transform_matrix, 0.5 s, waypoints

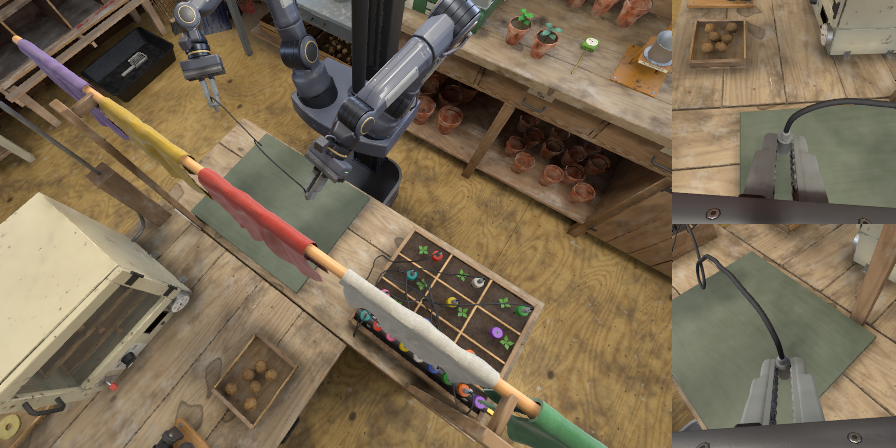R 452 -212 293, 51 57 -64, 75 -66 0, 10. L 537 216 294, 75 -15 -64, -20 -98 0, 11. Base. Camera 790 526 1018, -28 -26 -92, -57 82 -5
right matrix: 0.426 0.749 0.507 0.452 0.483 -0.663 0.572 -0.212 0.765 0.001 -0.644 0.293; gripper: 0.010
left matrix: 0.628 -0.197 0.753 0.537 -0.128 -0.980 -0.149 0.216 0.768 -0.003 -0.641 0.294; gripper: 0.011
base: 0.000 0.000 0.000

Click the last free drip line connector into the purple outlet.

right matrix: 0.426 0.749 0.508 0.451 0.484 -0.663 0.571 -0.210 0.764 0.002 -0.645 0.294; gripper: 0.000
left matrix: 0.627 -0.197 0.754 0.537 -0.127 -0.980 -0.150 0.218 0.769 -0.001 -0.640 0.293; gripper: 0.000
base: 0.001 0.127 -0.004
